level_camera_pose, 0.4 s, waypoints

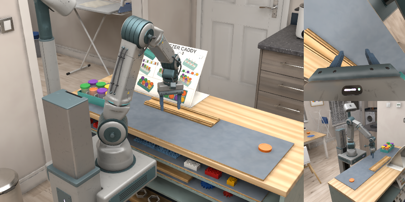R 66 818 1585, 0 100 -1, -98 -1 -18, 68. Base. Camera 910, -1 44 90, 100 2 0
R517705646500600499402499482068 B500500500

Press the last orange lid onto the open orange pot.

R550708626
